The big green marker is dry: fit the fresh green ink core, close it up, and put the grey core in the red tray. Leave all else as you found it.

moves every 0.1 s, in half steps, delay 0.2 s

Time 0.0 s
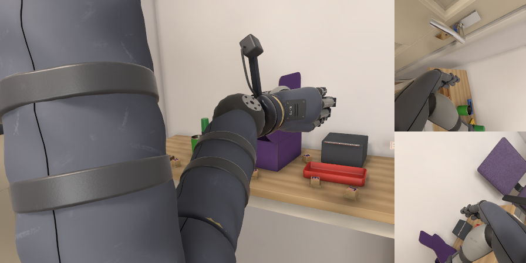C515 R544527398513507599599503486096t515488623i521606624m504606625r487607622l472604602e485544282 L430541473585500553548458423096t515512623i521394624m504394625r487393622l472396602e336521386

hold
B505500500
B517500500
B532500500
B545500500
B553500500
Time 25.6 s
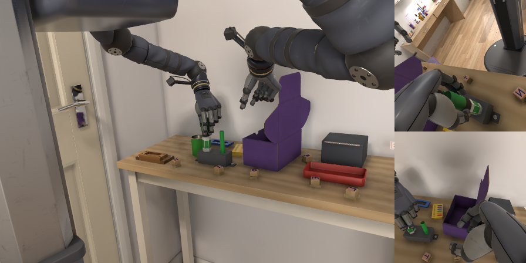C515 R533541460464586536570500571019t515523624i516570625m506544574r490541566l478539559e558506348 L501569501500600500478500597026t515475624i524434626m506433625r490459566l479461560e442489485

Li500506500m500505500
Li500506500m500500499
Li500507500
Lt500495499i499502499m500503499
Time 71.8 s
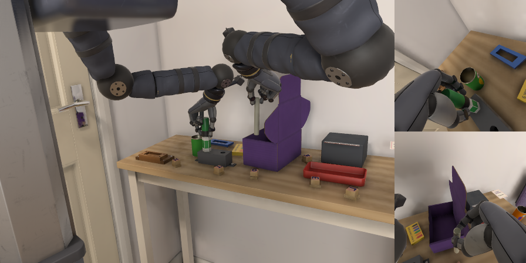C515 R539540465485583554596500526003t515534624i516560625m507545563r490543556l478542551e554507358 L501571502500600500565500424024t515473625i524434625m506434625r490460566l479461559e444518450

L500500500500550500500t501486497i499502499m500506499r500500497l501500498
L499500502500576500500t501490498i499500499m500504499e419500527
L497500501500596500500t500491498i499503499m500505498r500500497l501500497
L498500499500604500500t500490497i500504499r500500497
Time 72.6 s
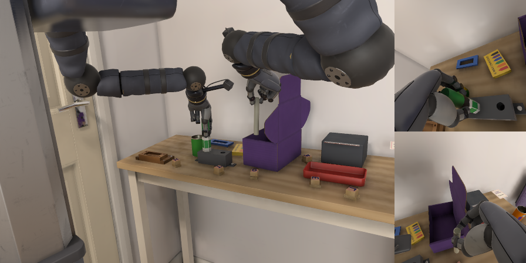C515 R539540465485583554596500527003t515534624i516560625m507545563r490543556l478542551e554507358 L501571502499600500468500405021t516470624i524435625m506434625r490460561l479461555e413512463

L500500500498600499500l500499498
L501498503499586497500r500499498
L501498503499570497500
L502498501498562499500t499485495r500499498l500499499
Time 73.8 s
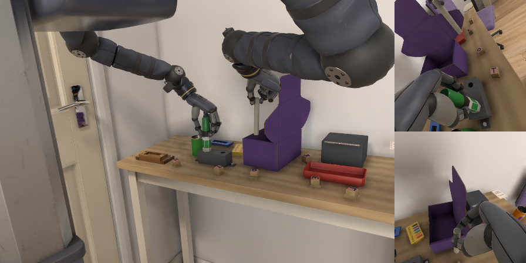C515 R539540465485583554596500526003t515534624i516560625m507545563r490543556l478542551e554507358 L501571502499600500412499548020t515470624i524435625m506434625r490457556l478458551e420491485

L503498499500594500500t500493498i500503499m500504498
L501498498500578500500t500501500i500499500m500499500
L501498498500534500500t500501500i500498500m500498500
L501498498499480502500t499502500i500497500m500497500
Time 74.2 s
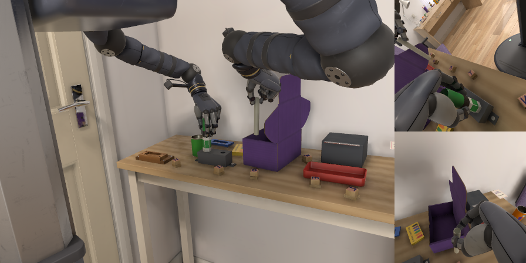C515 R540540465485583554596500526003t515534624i516560625m507545563r490543556l478542551e554507358 L501571502500600500464500593021t516471624i524435625m506434625r490457556l478458551e441489485

L498500499501436503500t499503500i500496500m500496500e424504512
L496502499502410501500t499505500i500495500m500496500r500501502l500501502
L496502499500400500500r500501504l500501503
L498500499500400500500r500502507l501502506
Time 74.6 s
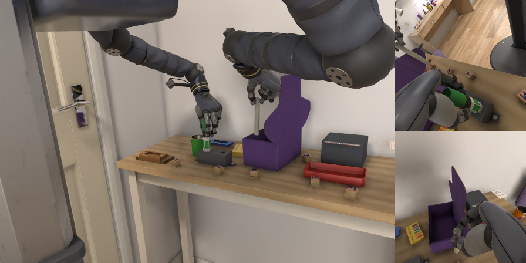C515 R540540465485583554596500526003t515534624i516560625m507545563r490543556l478542551e554507358 L502571502499600500445499583029t515475624i524431625m506430625r490458556l478458551e429490486

L501498498500410500500l501501504e422486501
L501500498501424498500r500500503l500500503
L501500498501434498500r500500502l500500502
L499500497500438500500r500500502e466506489
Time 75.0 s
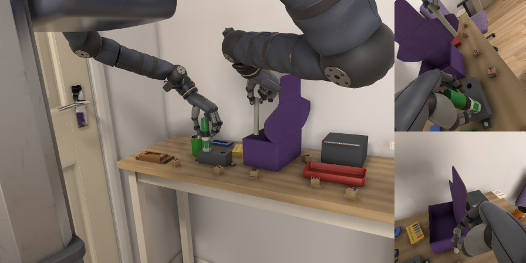C515 R539540465485583554596500527003t515534624i516560625m507545563r490543556l478542551e554507358 L501571502499600500404499528035t515478624i524428625m506428625r490460562l478460556e412488486

L501500496498438499500r500500502e468534469
L501500498501436498500r500500502l501500501e472558449
L500500500502436501500
L499500502500424500500
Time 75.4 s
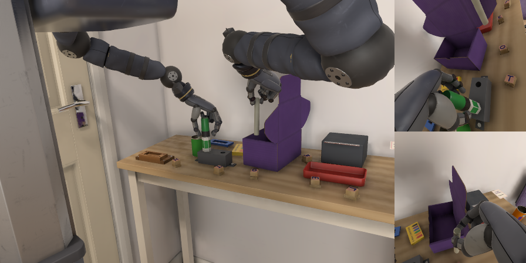C515 R540540465485583554596500527003t515534624i516560625m507545563r490543556l478542551e554507358 L502571501500600499402500482035t515478624i524428625m506428625r490460565l478460558e406494480

L501500503500410500500l500501501
L501500503502400501500
L501500503502394501500
L500500500502392501500
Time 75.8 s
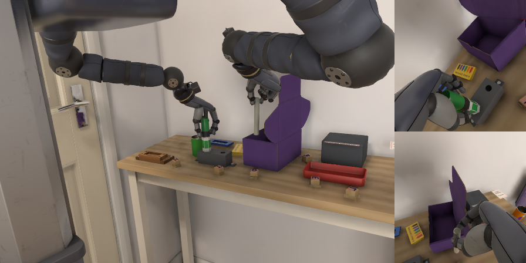C515 R539540465485583554596500526003t515534624i516560625m507545563r490543556l478542551e554507358 L502571502500600499429500429035t515478624i524428625m506428625r490460566l479461559e408508466

L499502497501394503500
L501502498501394503500
L501502498501394503500t500499500e612514463
L502500497499406502500t500495500i500504500m500505500
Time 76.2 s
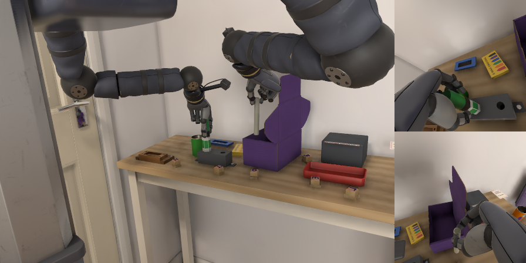C515 R539540465485583554596500526003t515534624i516560625m507545563r490543556l478542551e554507358 L501571502501600500501500400035t515478624i524428625m506428625r490460566l478461560e426520451

L501498498499424502500e586490491
L502500497498450503500t500495500i500504500m500505500
L501500498501478503500t500496500i500504500m500505500
Lt500496500i500504500
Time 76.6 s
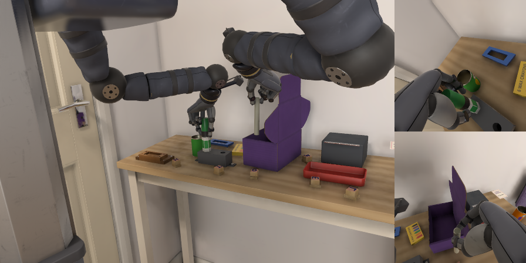C515 R540540465485583554596500526003t515534624i516560625m507545563r490543556l478542551e554507358 L501571502501600500561500421027t515474624i524432625m506432625r490460566l478461560e444518448

Lt500501500i500505500m500499500
Li500505500
L500500500498518499500t500497499i499500500m500502499
L500500500498542499500t501489498i499501499m500506499r500500499l501500499
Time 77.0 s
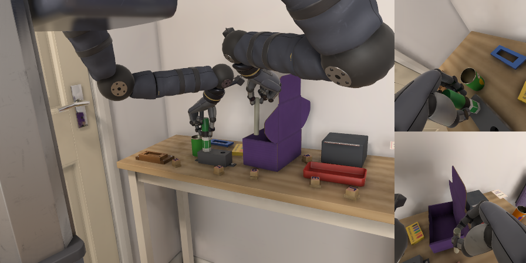C515 R539540465485583554596500526003t515534624i516560625m507545563r490543556l478542551e554507358 L501571502500600501565501424024t515474625i524436625m506433626r490460566l478461560e445518448

L498500499500568500500t501487497i499503499m500506498r500500497l501500497
L500500500500592500500t501490498e404498531
L500500500500602500500t500490498i499505499m500506498r500500497l501500497
L500500500500604500500t500488497i499506498m500507498r500500497l501499497
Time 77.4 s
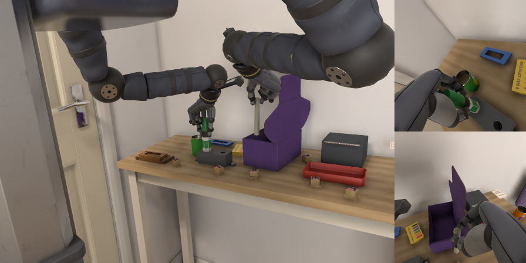C515 R540540465485583554596500527003t515534624i516560625m507545563r490543556l478542551e554507358 L502571502500600500532500405021t516471624i524435626m506434625r490460564l479461558e430519452

L500500500500606500500t500486496i499507498e404456560
L500500500498606499500t500484495m500508497r500500497l500500498
L500500500498604499500t500482495i499507498m500509497l500500498
L500500500498602499500t500483495r500499497l500500498
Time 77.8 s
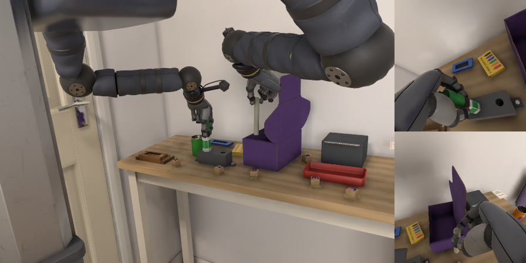C515 R539540465485583554596500527003t515534624i516560625m507545563r490543556l478542551e554507358 L502571501499600501455500411020t516471624i523436625m506435625r490460561l479460554e410511464

L500500500498592499500l500499498
L501500503497576498500r500499498
L501500503497566498500
L501500503499564497500e521452543
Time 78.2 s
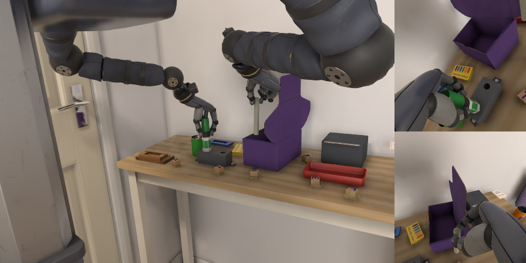C515 R539540465485583554596500526003t515534624i516560625m507545563r490543556l478542551e554507358 L501571501499600501407499463020t515471624i523436625m506435626r490459558l479460552e405496478

L501500503500562500500r500499499l500499499
L502500504500562500500
L503500502500566500500
L502498501498578499500r499498499
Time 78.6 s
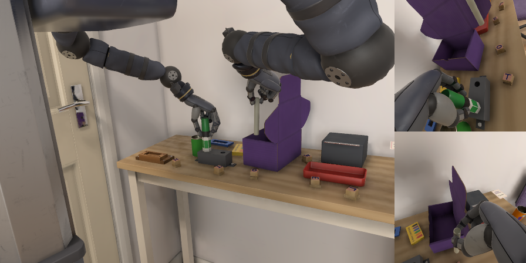C515 R539540465485583554596500526003t515534624i516560625m507545563r490543556l478542551e554507358 L501571502499600500400499509020t515471624i523436625m506435626r490458556l478459551e410489485

L503500499498590499500
L504500501498598499500
L503500499499602502500t500485496m500508497
L503498499499594502500t500493498i500503499m500504498
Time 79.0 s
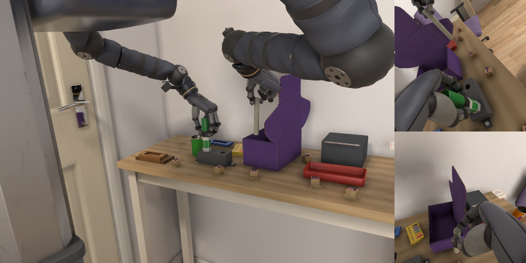C515 R539540465486583554596500526003t515534624i516560625m507545563r490543556l478542551e554507358 L501571502500600501424500565020t516471624i523436625m506435626r490457556l478459551e425491485

L504498498499576502500t500501500i500499500m500499500
L502498497499528502500t500502500i500498500m500498500
Rt502506499i501492498 L501498498502474501500t499502500i500497500m500497500e468498508
L498500499502432501500t499503500i500496500m500496500
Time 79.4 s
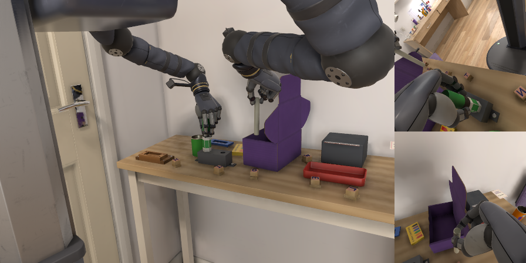C515 R540540465485583554596500526003t515534624i516560625m507545563r490543556l478542551e554507358 L502571502500600500474500596023t517473625i524435625m506434626r490457556l478459551e443490484

L497500498500406500500t499506500i500494500m500495500r500502502l500501501
Rt501508498 L497500498498400499500t499505500r500501503l501502505
L498498499498402499500r500502507l500501504e403494500
L501498498500410500500r500501504l501501506
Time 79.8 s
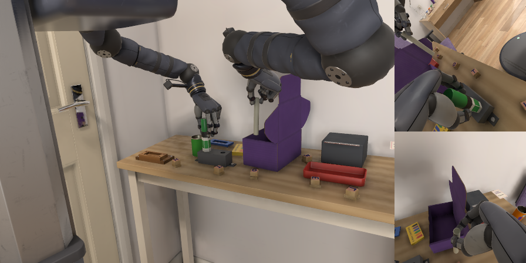C515 R539540465485583554596500527004t516533625i516559625m507545563r490543556l478542551e554507358 L501571502499600501428499569033t516478625i524429625m507429626r490458557l478459551e422491485

L501500498500422500500r501503504
L501500498501432498500r500501503l501501504e460500492
L501500498501436498500t500499500r500500502e465524476
L502500497498434499500r500500502l500500501e470550455
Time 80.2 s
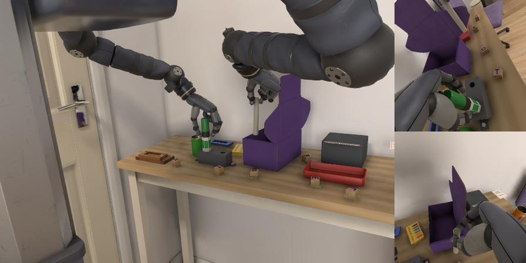C515 R540540465485583554596500526004t516534625i516559625m507545563r490543556l478542551e554507358 L501571502499600500401499513036t515479625i524428625m507428626r490460563l479461558e409489484

L501500498498430499500r500500502e478560444
Rt499507498 L502500501500426500500
L502500501502414501500
L501500503502400501500
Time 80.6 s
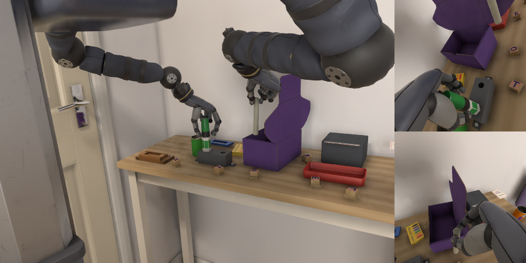C515 R539540465485583554596500526004t516534625i516559625m507545563r490543556l478542551e554507358 L502571501500600499407500464035t515478625i524428625m507428626r490460566l479461559e405501474

L498500503502392501500
L499500502502390501500
L500502500501390503500
L501502498501394503500t500495500i500504500m500505500e605534445
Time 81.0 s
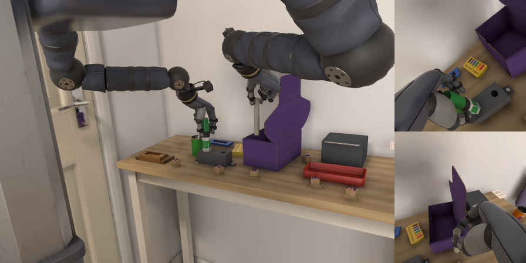C515 R539540465485583554596500526004t515534624i516559625m507545563r490543556l478542551e554507358 L501570502501600500456500410035t515478625i524428625m507428626r490460566l479461559e414516456

L501500498501410503500t500494500i500505500m500506500
L501500498501430503500i500505500m500506500
L501502498499462502500t500495500i500505500m500506500
L501500498499488502500t499500500i500505500m500506500
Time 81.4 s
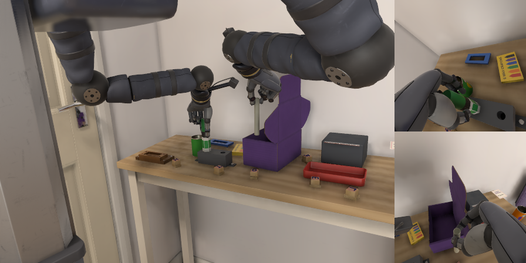C515 R540540465485583554596500526004t515534624i516559625m507545563r490543556l478542551e554507358 L501571502501600501526500403026t515474625i524432625m506433626r490460566l479461559e433521447

Li500505500m500501499
Lt500500499i500505500
hold
Lt501491498i499502499m500506499r500499499
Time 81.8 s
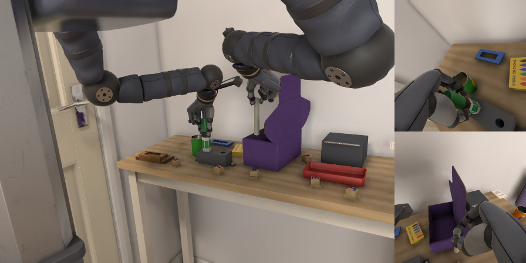C515 R539540465485583554596500527004t515534624i516559625m507545563r490543556l478542551e554507358 L501571502500600500537500407024t515475625i524437626m507435626r490460566l479461559e436521447

Lt501485497i499504498m499508498r500500497l501500497
L499500497500508500500t501489498i499503499m499506499
L500500500500532500500t501489498i499505499m500506498r500500497
L500500500500558500500t501487497i499506498m500507497r500500497l501499497
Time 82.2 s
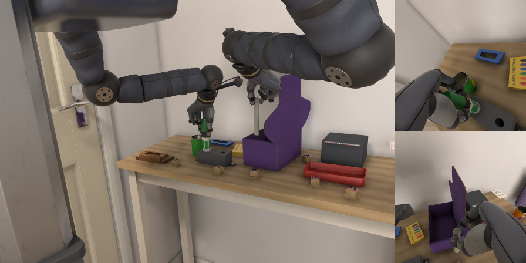C515 R540540465485583554596500526004t515534624i516559625m507545563r490543556l478542551e554507358 L502571502500600500536500407021t515473624i524438625m506436626r490460564l479461558e435521447

L498500499500584500500m500508497r500500497e413484540
L498500499498600499500r500500497l500500498
L498500499498606499500t500486496i499507498r500499497l500500498
L500500500498608499500t500484496m500509497l500500498
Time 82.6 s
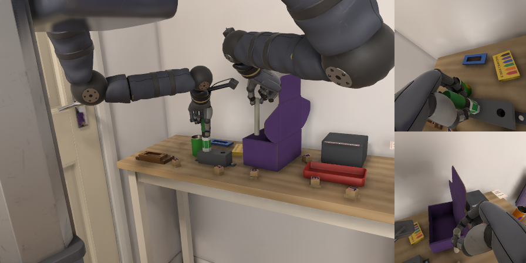C515 R540540465485583554596500527004t515534624i516559625m507545563r490543556l478542551e554507358 L502571502499600500487500401021t515473624i524438625m506436625r490460560l479460554e418518454

L501500498500608500500t500482495i499508497m500510496r500499498l500499498e440426585
L500500500498602499500
L499500502498588499500m499510496r499499499l500499499
L499500502498574499500r499499499l500499499
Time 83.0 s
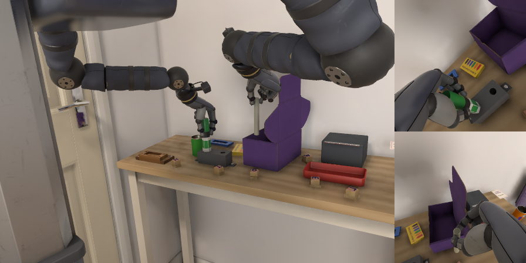C515 R539540465485583554596500526004t515534624i516559625m507545563r490543556l478542551e554507358 L502571501499600501419499441020t515472624i524438625m507436626r490459558l479460552e405503471

L499500502498568499500
L498500503498566499500
L501498503498558499500t497483495r500498499
L502498501499536497500
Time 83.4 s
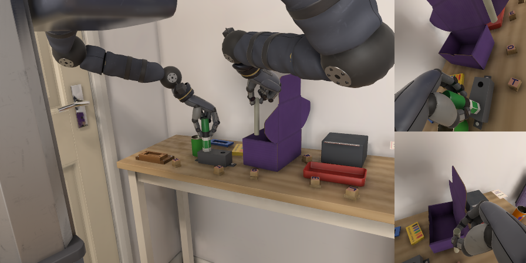C515 R539540465485583554596500526004t515534624i516559625m507545563r490543556l478542551e554507358 L501571501499600500400499493019t518472624i524439625m506437625r490458557l478459551e408493481

hold
L502498501500502500500t493483495
hold
hold
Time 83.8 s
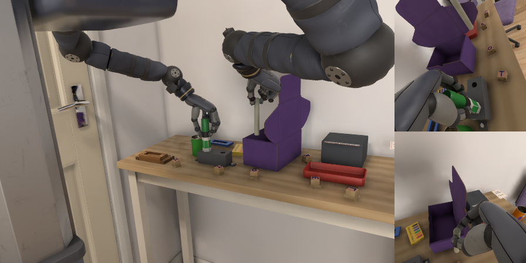C515 R539540465485583554596500526004t515534624i516559625m507545563r490543556l478542551e554507358 L501571502500600500401500515019t519472624i524438625m506437625r490457556l478459551e410492482

L502500501500526500500t492480494i498509498m500510496
L502500501500552500500t492477492i498511497m500511495
L502498501500560500500m500512495
L502498501500558500500t491477491
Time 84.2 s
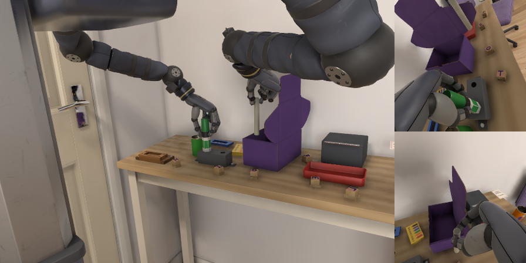C515 R539540465485583554596500526004t515534624i516559625m507545563r490543556l478542551e554507358 L501571502499600500404499527018t519472625i524438625m505438625r490457556l478459551e413493483

L502498501498538499500t489477491
L502498501t487477491
hold
Lt488476491m501510495
